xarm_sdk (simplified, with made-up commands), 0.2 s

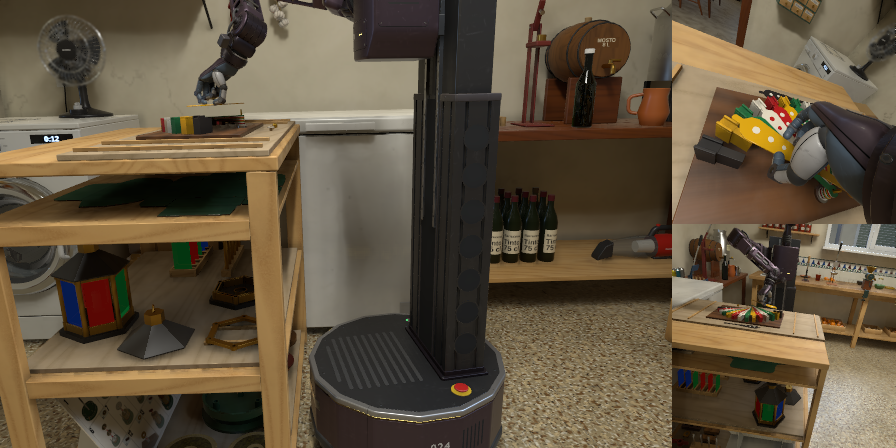R 463 -111 911, 14 16 -98, 76 -65 0, 12, tips 14 21 91, 14 55 92, 6 37 58, -8 35 52, -18 33 47. Base. Camera 395 1126 944, -18 -95 -27, -98 19 -2
arm.set_servo_cartesian([463.0, -111.4, 910.5, 179.9, -12.3, 49.6])
arm.set_gripper_position(128)
arm.move_thumb(14.3, 21.0, 90.7)
arm.move_index(14.5, 54.8, 91.8)
arm.move_middle(5.6, 36.8, 58.0)
arm.move_ring(-8.1, 34.7, 51.8)
arm.move_little(-17.7, 33.5, 47.0)
base.move(0.0, 0.0, 0.0)

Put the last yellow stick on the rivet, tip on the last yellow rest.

arm.set_servo_cartesian([462.4, -111.6, 909.8, 179.9, -12.2, 49.6])
arm.set_gripper_position(90)
arm.move_thumb(14.3, 22.8, 89.3)
arm.move_index(15.0, 51.0, 90.4)
arm.move_middle(5.6, 36.7, 58.6)
arm.move_ring(-8.2, 34.9, 51.8)
arm.move_little(-17.5, 33.5, 46.9)
base.move(0.0, -0.2, 0.0)
